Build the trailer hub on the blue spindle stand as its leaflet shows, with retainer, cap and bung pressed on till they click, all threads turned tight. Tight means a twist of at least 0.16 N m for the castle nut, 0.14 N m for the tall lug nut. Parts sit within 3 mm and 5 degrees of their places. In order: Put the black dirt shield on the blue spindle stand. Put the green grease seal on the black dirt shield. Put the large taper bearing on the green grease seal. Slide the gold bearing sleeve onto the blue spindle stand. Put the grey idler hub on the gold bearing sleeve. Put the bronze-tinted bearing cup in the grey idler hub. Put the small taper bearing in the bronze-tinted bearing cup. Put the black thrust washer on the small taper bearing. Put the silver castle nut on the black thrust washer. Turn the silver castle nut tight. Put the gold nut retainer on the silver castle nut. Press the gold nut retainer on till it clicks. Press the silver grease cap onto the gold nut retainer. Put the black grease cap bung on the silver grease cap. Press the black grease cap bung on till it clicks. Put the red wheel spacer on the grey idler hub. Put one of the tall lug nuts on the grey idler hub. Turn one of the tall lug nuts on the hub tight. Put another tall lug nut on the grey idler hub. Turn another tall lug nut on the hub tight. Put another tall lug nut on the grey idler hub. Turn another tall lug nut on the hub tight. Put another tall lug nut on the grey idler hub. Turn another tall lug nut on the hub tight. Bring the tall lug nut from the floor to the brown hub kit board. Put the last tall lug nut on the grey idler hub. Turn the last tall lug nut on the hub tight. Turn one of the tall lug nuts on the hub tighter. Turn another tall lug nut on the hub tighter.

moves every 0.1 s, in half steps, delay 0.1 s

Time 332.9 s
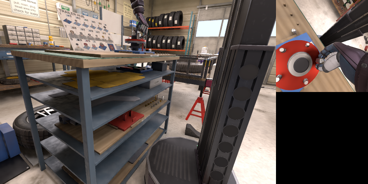C518 R501480470463593507591538481020t513523604i520556605m505555605r492534555l482533550e532394509

R500500492500584500500t500508498i499497499m500496498r500500499l501500498
R498500491500618500500t501514496i499494498m500492497r500500497e519510514
R495500493500624500500t502516495i499492498m500491497l501500498e521504517
R493498492500624500500t502516495m500491497r500500498l500500498
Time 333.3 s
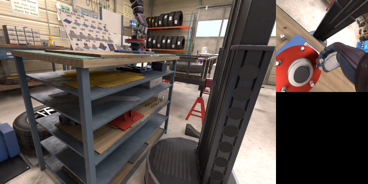C518 R501480470471593524571538440017t512524604i520554605m505554605r492534554l483533549e533395510

R493498494500624500500t502516495r499500498l500500498
R495500497500622500500m499490496r499500498l500500498
R494500499500624502500t502510497i499496499m499493497r500500498l500500498
R494500499502622502500t502510497r500500498
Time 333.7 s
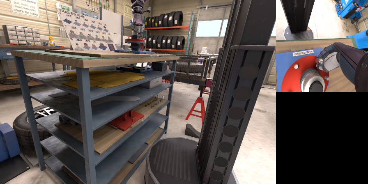C518 R500480469498593537506537407017t513525604i520554605m505554605r491534551l482533546e538397513

R494498501502622500500t501505499i500498500m500496499r500500499e524508513
R493498503500624500500t499500500i500499500m501500500r500500501l500500501
R496498501500576500500t500498500i500502500m500502500
R502500498500492500500t500496500i500504500m500504500
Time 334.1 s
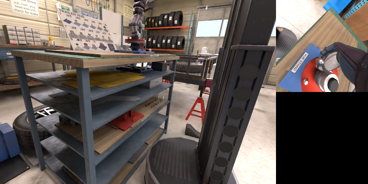C518 R500480470525593528439537431019t512523604i520555605m505555605r492533551l482533546e543399516

R508500493502416500500t500495500i500506500m500507500r500500501l500500501
R508500493500382500500i500506500m500505500r500500502l500500501
R505498495500376500500t500497500i500503500l500500501
R507498497500376500500r500500502l500500501e469486483
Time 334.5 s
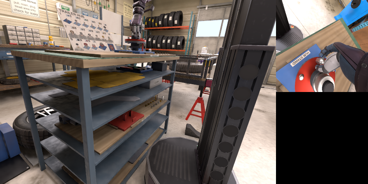C518 R500480470509593537478538410030t512519604i520561605m505561605r492533552l482533547e541398515

R508498500500376500500r500500502l500500501
R508500500500376500500l500500501
R506500501500376500500t500505500i500495500m500495500r500500502l501499502
R506500501500376500500t500504500e474490480
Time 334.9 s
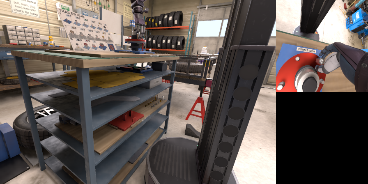C518 R501480470476593529557538427029t512519604i520560605m505560605r492533555l482533549e535395511

R503498503502376500500t500504500i500495500m500495500
R503498503502376500500t500503500i500496500m500496500
R502500500500426500500t500501500i500499500m500499500
R500500498500510500500t501506499i499497499m500497499r500501499l500501499
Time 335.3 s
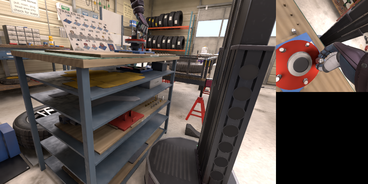C518 R501480470463593507591538481020t513523604i520555606m505555606r492533556l482532550e531394509

R499500496500584500500t501512497i499494498m500494497r500500497l500500498e510506508
R497500493500618500500t501510497
R497500493500624500500t502511497r500500497l501500498
R495500493500626500500t503512496i499495498m500493497l501501498
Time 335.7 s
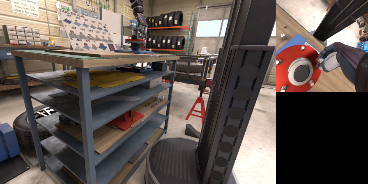C518 R501480470471593524571538441016t511525604i520554605m505554605r492533553l482533548e533394509

R495498495500626500500t503514495i499494498r500500498e526504520
R495498497500626500500r500500498l500500498
R495498497500624500500t503515495i499492498m500492497r500500498l500500498
R497498497500624500500t503514496r500500498
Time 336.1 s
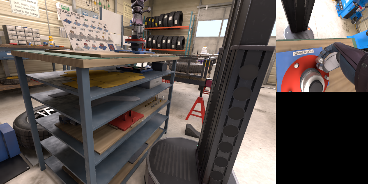C518 R500480470498593538507538408016t512526603i520554605m505554604r492534551l483533545e537396513

R496498499500624502500t502507498i499496499m500496499r500500499
R496498499500624502500t500501500i500501500m500501500r500500501l500500501e528512514
R498498500500600502500t500498500i500503500m500503500
R498498498500558500500t500496500i500504500m500505500
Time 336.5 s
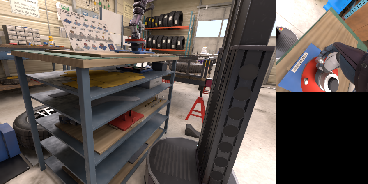C518 R500480470525593528439537431018t511524604i520555605m505554604r492533550l482533545e543398516

Ri500504500
Rt501498500m500503500
Ri500501500
R500500498500492500500
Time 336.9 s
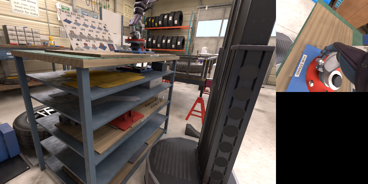C518 R500480470529593524428538441026t511520604i520559605m505560604r492534551l482533546e544399516

R503500497502456500500
R505500497502414500500
R505500495502386500500t500499500i500501500r500500502l500500501
R505500495500378500500t501498500i500502500m500501500l500499503
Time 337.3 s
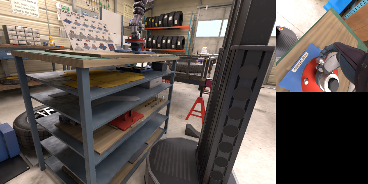C518 R500480470519593533453538420026t511520604i520559605m505560604r492534551l482533546e542398515

R507500495500376500500t501497501m500501501
R506498499500376500500r500500502l500500503e473488484
R508498500500378500500
R506498501500378500500t500505500i500496501m500495500r499500503
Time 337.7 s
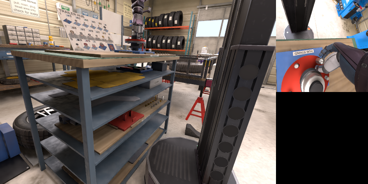C518 R500480470489593536525538411030t512518605i520561605m505561605r492533553l482533549e537396513

R508500502500378498500t500506500e474492480
R505500503502376498500i500495500m500494500e474488480
R503498505502376500500t500503499i500498499m500498499
R502500502500390500500t501508498i499495499m500496499r500501498l500500499
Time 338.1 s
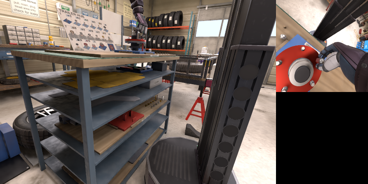C518 R501480470467593518581538456020t513523605i520556605m505555606r491533556l482533550e532394509

R502500500500466500500t501514496i499493498m500493497r500500497l501500498
R499500494500552500500t501517495i499492498m500491497e505502505
R498500491500608500500i499494498r500500498l501500498
R496498491500622500500t499510497i500498500m499493498r500500498l501500498
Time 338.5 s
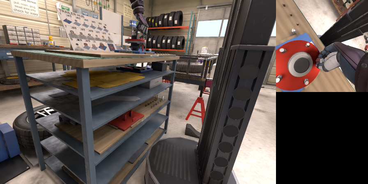C518 R501480470465593515585538464015t514526604i520552604m506555605r491533553l482533548e531393508

R496498491500624502500r500500498
R493500492502624502500r500500498l500500498e526504520
R493500494500622502500t499509498i499497499r500500498l500500498e523502517
R493498494500622500500t499507498i499498499m500494498r500500498
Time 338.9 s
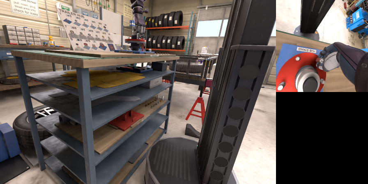C518 R501480470486593535533538414016t513526604i520553605m505556605r492533551l482533546e535395512

R491498496500624502500r500501498l500501498
R490498498500624500500t500505499m500496499
R492498500500624502500t500502500i500499500m500499500r500500501l500500501
R493498503500608500500t500499500i500501500m500502500
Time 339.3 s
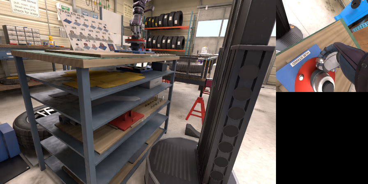C518 R500480470516593534461538416017t513525604i520553605m505555605r492534549l482534544e540397515

R498500500500534500500t500498500i500503500m500504500
R503500497502450500500t500496500i500505500m500506500e485486495
R505500495502394500500t500494500i500506500r500500502l500500501
R505500495502378500500i500505500l500500502
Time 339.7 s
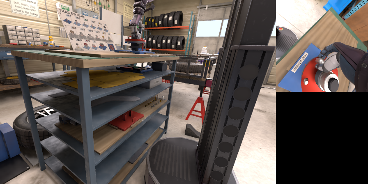C518 R500480470519593533453538420025t513521605i520558605m505560605r492533550l482534545e542398515

R507500495500376498500l500500503
R509500498500376498500r500500502
R508498500500376498500
R508500502500378500500t500506500i500496501m500495500r500500503l501499502e473490482
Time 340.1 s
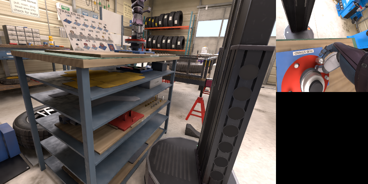C518 R500480470490593537524538411031t513518605i520561605m505561605r492533553l482533548e537395513

R508500502500376500500e473488482
R505498503500376500500i500495500m500495500e475488482
R503498503502378498500t500502499m500498499
R501498504502392498500t500508498i499495499m500496499r500501499l500500499
